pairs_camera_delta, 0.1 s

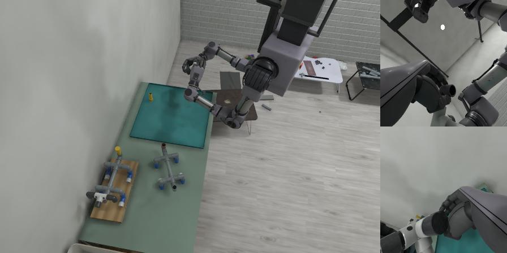R -13 -374 1672, -25 83 -49, -96 -15 24, 24, tips 12 29 123, 23 70 127, 5 66 127, -12 43 55, -28 40 51. L 76 -395 1595, 17 -76 63, -26 58 77, 25, tips 15 -29 123, 22 -67 126, 5 -71 127, -12 -43 56, -28 -40 51. Base. Camera 1428, 3 -57 -82

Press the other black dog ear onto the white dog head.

R: position x=+1 y=+0 z=+0 rotation rx=+0.0 ry=+0.1 rz=+0.2 grip=-15 thumb thumb_x=+6 thumb_y=+32 thumb_z=-14 index index_x=-2 index_y=-22 index_z=-7 middle middle_x=+0 middle_y=-19 middle_z=-9 ring ring_x=+0 ring_y=+0 ring_z=+0 little little_x=+0 little_y=+0 little_z=+0 | L: position x=-1 y=-1 z=+0 rotation rx=+0.2 ry=+0.1 rz=+0.0 grip=-1 thumb thumb_x=+0 thumb_y=+1 thumb_z=+0 index index_x=+0 index_y=-1 index_z=+0 middle middle_x=+0 middle_y=-1 middle_z=+0 ring ring_x=+0 ring_y=+0 ring_z=+0 little little_x=+0 little_y=+0 little_z=+0 | base forward=+0 left=+0 turn_left=+0.0
